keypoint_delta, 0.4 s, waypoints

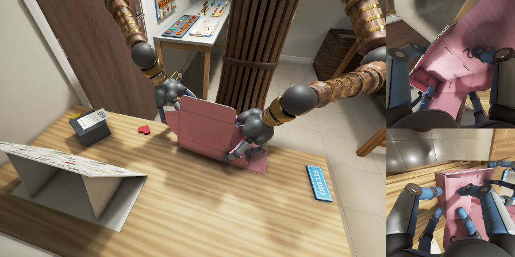R -27 507 532, 49 84 -22, 26 -38 -89, 63, tips 0 -42 179, 40 -1 178, -1 41 179, -42 0 178. L 157 537 443, -44 87 22, 80 49 -33, 139, tips 0 79 179, 86 -1 179, 0 -80 179, -82 0 179. Base. Camera 1396, 0 73 69, 100 0 0

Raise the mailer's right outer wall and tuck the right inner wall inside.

R530530487456512524468531511i503502501m501501501r500500500 L500505500500502502495493503t500504501i495501500m500500500r501500500 B500500500
